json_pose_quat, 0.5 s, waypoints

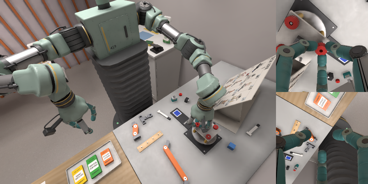R 398 -336 314, 0 0 -100, -100 0 0, 44, tips 0 -30 146, 26 15 146, -26 15 146. L 605 92 130, 0 0 -100, -35 -94 0, 16, tips 0 15 146, 15 -9 146, -13 -8 146. Base. Camera 742 -256 725, -63 30 -72, 55 82 -14
{"right": {"position": [0.398, -0.336, 0.314], "rotation": [0.001, -0.706, 0.708, 0.000], "gripper": 0.044, "thumb": [0.000, -0.030, 0.146], "index": [0.026, 0.015, 0.146], "middle": [-0.026, 0.015, 0.146]}, "left": {"position": [0.605, 0.092, 0.130], "rotation": [0.002, -0.984, 0.176, 0.000], "gripper": 0.016, "thumb": [0.000, 0.015, 0.146], "index": [0.015, -0.009, 0.146], "middle": [-0.013, -0.008, 0.146]}, "base": [0.000, 0.000, 0.000]}

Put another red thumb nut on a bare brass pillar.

{"right": {"position": [0.397, -0.336, 0.314], "thumb": [0.000, -0.031, 0.146]}, "left": {"position": [0.604, 0.092, 0.115], "gripper": 0.001, "thumb": [0.000, 0.009, 0.143], "index": [0.006, -0.004, 0.141], "middle": [-0.004, -0.003, 0.141]}}
